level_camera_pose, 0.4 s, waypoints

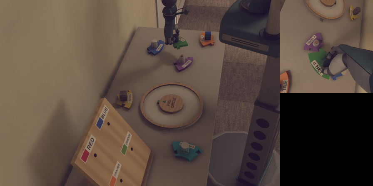R 104 1042 1491, 41 80 44, -55 60 -58, 22, tips 13 31 124, 22 67 97, 5 71 102. Base. Camera 2039, -6 70 72, 100 9 0
R526761623541580544445560442022t500500500i500500500m500500500 B500500500

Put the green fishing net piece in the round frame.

R515761595505580560493560421008t500512497i500498499m500496499
